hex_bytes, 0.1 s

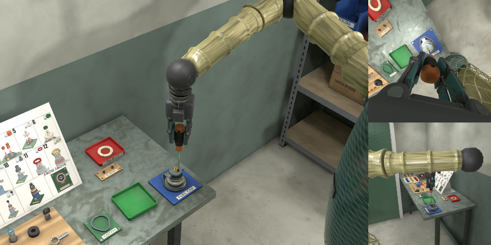R 24 957 1076, 2 100 2, 99 -1 -13, 31. Camera 1201, 3 64 76, 100 -4 0

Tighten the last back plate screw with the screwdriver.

7FB8057CD8057FD717CE2
